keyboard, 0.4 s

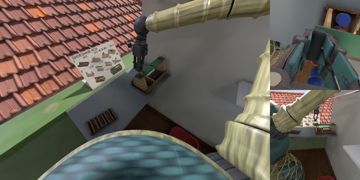R 23 365 534, -6 100 -7, 69 9 72, 21. Base. Camera 609, 0 75 66, 100 0 0

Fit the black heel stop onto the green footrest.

> d57 r3 w73 k1 q2 j1 x8
